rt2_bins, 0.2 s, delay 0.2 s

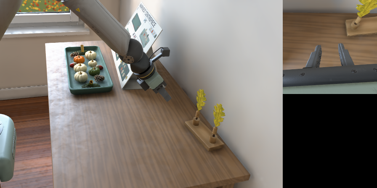R 38 -614 106, 7 -60 -79, -99 -11 0, 38. Camera -767 -252 635, 81 -28 -52, -29 -96 6

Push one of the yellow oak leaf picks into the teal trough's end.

0 104 108 125 119 127 131 168
